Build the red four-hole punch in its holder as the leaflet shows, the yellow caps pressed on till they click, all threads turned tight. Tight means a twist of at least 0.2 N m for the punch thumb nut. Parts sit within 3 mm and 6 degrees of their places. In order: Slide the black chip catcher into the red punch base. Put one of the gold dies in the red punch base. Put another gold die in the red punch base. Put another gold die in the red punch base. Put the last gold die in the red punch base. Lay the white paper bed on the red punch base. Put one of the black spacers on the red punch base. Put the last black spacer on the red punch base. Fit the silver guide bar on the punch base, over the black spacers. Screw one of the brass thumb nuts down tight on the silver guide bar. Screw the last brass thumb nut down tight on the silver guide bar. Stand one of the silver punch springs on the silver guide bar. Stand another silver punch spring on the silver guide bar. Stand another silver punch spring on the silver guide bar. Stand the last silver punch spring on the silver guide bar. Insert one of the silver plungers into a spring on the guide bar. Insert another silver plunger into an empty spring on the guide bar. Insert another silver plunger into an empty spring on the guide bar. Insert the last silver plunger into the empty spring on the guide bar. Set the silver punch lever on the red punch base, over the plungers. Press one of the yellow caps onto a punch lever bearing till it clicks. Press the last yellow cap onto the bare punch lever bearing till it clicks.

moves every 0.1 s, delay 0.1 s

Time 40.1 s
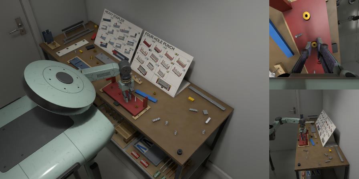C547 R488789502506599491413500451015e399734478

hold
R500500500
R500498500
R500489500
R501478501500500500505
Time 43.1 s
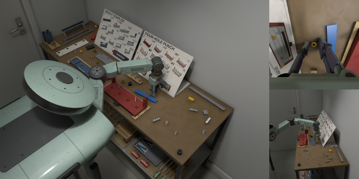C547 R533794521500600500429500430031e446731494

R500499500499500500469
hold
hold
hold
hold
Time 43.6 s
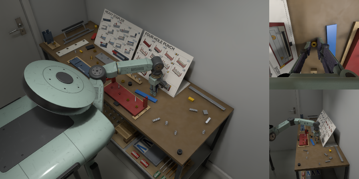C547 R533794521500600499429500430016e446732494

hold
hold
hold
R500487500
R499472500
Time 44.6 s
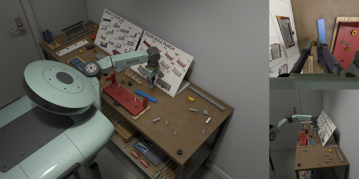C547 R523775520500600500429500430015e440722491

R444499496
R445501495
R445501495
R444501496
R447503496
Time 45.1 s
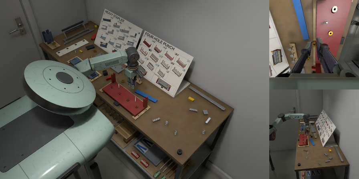C547 R493773517501600500429501430015e413722483

R452512496
R463522497
R478528499
R494526499
R500515500
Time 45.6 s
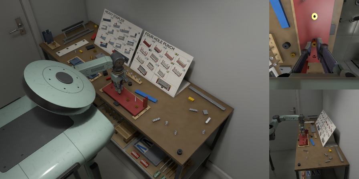C547 R474783516500600499429500430015e395727473

R500504500
hold
hold
R500505500
R499509500
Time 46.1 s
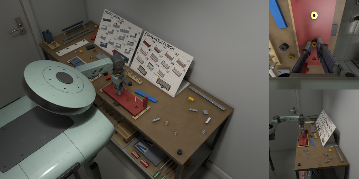C547 R474786516500600500429500430015e395729473

R499509500
R500507500
hold
R500505500
hold
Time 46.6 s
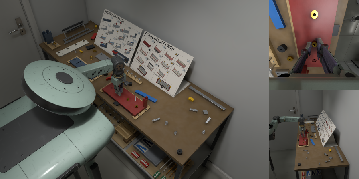C547 R474788516500600500429500430015e394730473

hold
R500503500
R500501500
hold
R501501500
hold
R500501501
R499499502
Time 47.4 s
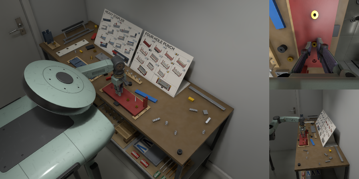C547 R474789516500600499429500430015e395731473

R498499501
R497500500
R497500499
R498500499
R499500498
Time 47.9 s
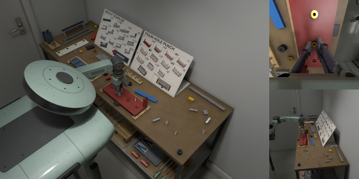C547 R474788516501600500428500430015e394731473

R500500498
hold
R500500499
R500500500
R499502500
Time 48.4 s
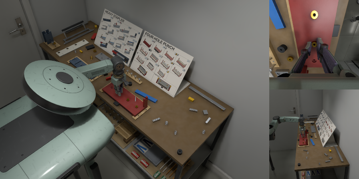C547 R474789516500600500429500430015e394731473

R499503501
hold
hold
R499502500500500500511
hold
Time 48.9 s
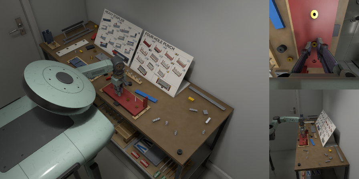C547 R474789516500600499429500430015e394731473

R500501500
hold
R500497500
R500487500
R500474500500499500505
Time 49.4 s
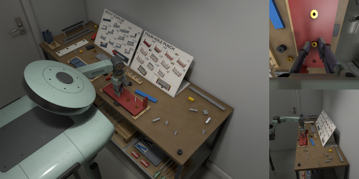C547 R474788516500600499429500430027e394731473

R501467502500494500500
R503467505500489500500
R504478507500485501500
R505488507500482501500
R505493507500481500500
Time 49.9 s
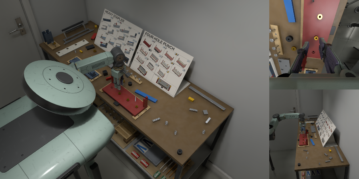C547 R475774518500600500443500418032e397723473

R504493508500481500500
R505493508500481500500
R505494508501482500500
R504494508501481500500
R504493507500481500500
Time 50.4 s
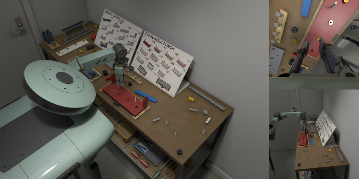C547 R478770522500600500476500403032e401718474

R505493507500481500500
R505493508501481500500
R505493508501482500500
R504494507500483500500
R503495506500486500500
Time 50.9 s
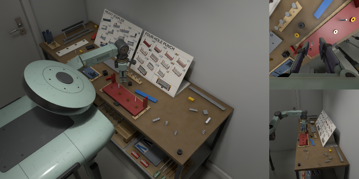C547 R480766527500600500512500401032e406714475

R502496504500490500500
R501498502500494500500
hold
hold
hold
B500502500
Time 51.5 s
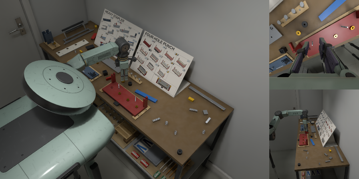C547 R481765528500600500525500403032e408712476

B501507500
R500500500 B502511500
B502516500
B503520500
B503524500
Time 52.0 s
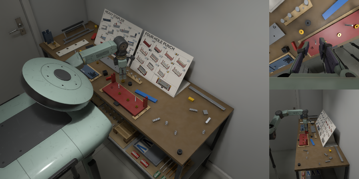C547 R478765532499600500525500403032e405712480

B504527499
B504530499
B505533500
B505537500
B506539500
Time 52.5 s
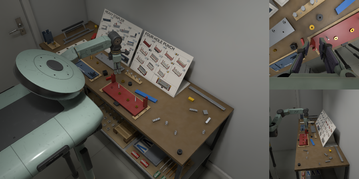C547 R468765546499600500525500403032e396712492

B506541499
B506542499
B506543500
B506543500
B506542499
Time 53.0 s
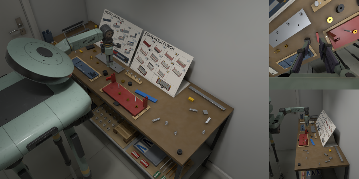C547 R454765564500600500525500403032e383712511

B506542499
B505540500
B505540500
B505538500
B505535499
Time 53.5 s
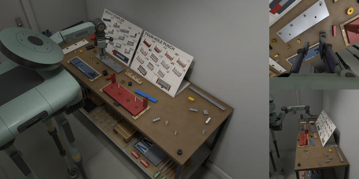C547 R441765583500600500524500403032e369712529

B505532499
B504528500
B504525500
B503521500
B502517500
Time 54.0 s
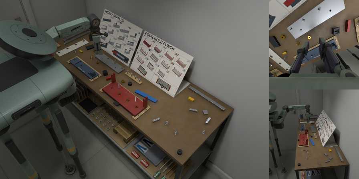C547 R432765596500600500524500403032e359712543

B502513500
B501509500
hold
hold
hold
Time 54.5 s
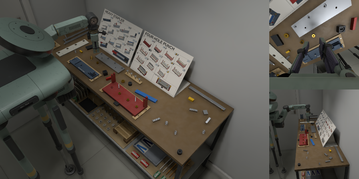C547 R428765600500600500524500403032e355712548

hold
hold
hold
hold
R499513500
R499528501
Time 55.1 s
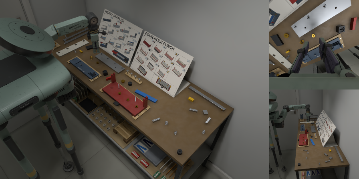C547 R429765600500600500524500403032e355712548

R498541502
R498546502
R498541502
R498530501
R499515500
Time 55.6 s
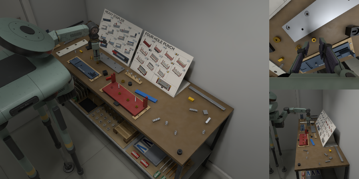C547 R428785600499600500524500403032e353721550

hold
R500500500500499500500
hold
hold
R500504500
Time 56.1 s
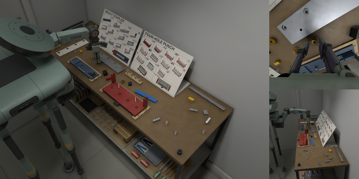C547 R427789600499600500525500403032e352723551

R500509500
R501512500500501499500
R501510500
R500506500500500500500
hold
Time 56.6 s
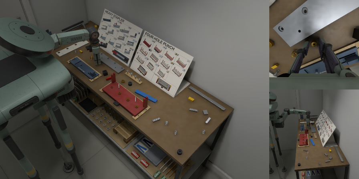C547 R428793601500600500524500403032e352725551

hold
R500500500500500500468
hold
hold
hold
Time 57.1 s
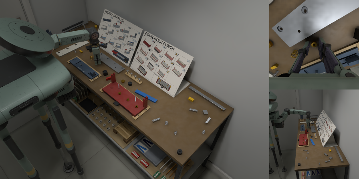C547 R428794601500600500525500403024e352725551

hold
hold
hold
hold
R500488500
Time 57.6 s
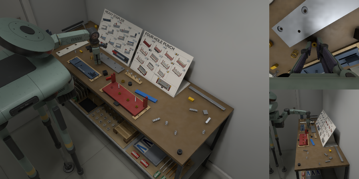C547 R428794601500600500525500403015e352725551

R500474499
R500462496500501500500
R500457490500503500500
R502467475500509500500
R503482460500514500500
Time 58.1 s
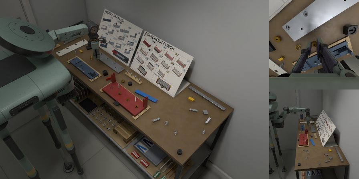C547 R428779598500600500523500403015e352718549

R504492452499517500500
R504498449499517500500
R504501447499518500500
R504501449499518501500
R505501449499518501500
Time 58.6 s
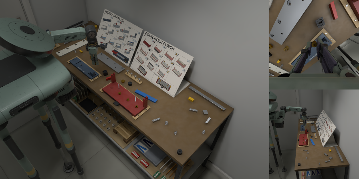C547 R430774573500600501492501400015e344715542

R507501448499518500500
R511501452498518500500
R517501456498518500500
R526500462499518500500
R534500467499518500500e534505528
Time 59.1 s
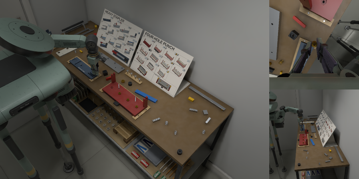C547 R435774546500600501459500409015e345714542

R540501472499518500500e545512534
R544503477499517499500e551509531
R539513482500514499500
R530523485500511499500
R515526492500506499500
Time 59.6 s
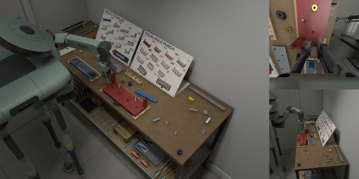C547 R456776532499600500433500426015e369716557

R504524498
R500514500
hold
hold
hold
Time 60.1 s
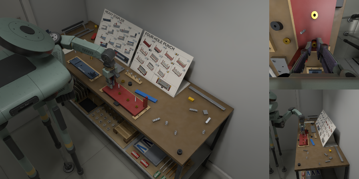C547 R460786530500600500429500430015e374720560

R500504500
R501508500
R501509500
R501508500
hold
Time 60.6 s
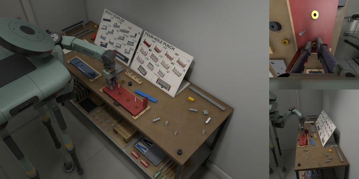C547 R460789530500600500429500430015e375721560

hold
R500501500500500501511
hold
hold
hold
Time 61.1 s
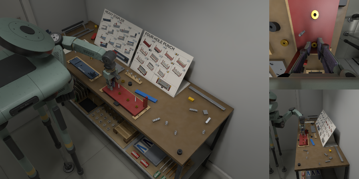C547 R460789530499600500429499430023e376721560

R500498500
R500487500
R499473501
R499459502
R496454505500498500540
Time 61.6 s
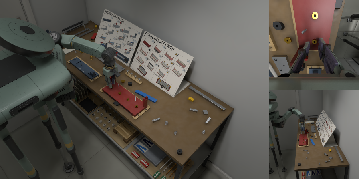C547 R460778530500600500429500430026e374717559

R487463518500493500540
R478476532500489500540
R472490541500486500540
R470500544500484500539
R469504545500484500500
